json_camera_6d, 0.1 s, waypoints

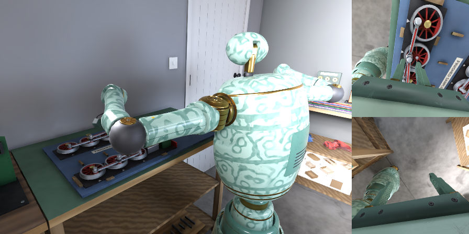R 618 -72 1346, -1 93 36, 88 -16 45, 98. L -227 122 857, -2 94 34, -70 -25 67, 28. Base. Camera 508, 1 -94 -33
{"right": {"position": [0.618, -0.072, 1.346], "rotation": [-0.479, -0.319, 0.818, 0.878, -0.164, 0.450], "gripper": 0.098}, "left": {"position": [-0.227, 0.122, 0.857], "rotation": [-0.717, 0.221, -0.661, -0.697, -0.254, 0.671], "gripper": 0.028}, "base": [0.000, 0.000, 0.000]}

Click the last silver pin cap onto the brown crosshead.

{"right": {"position": [0.618, -0.072, 1.346], "rotation": [-0.479, -0.319, 0.818, 0.878, -0.164, 0.450], "gripper": 0.098}, "left": {"position": [-0.197, 0.089, 0.920], "rotation": [-0.725, 0.217, -0.654, -0.689, -0.254, 0.679], "gripper": 0.030}, "base": [0.000, 0.000, 0.000]}
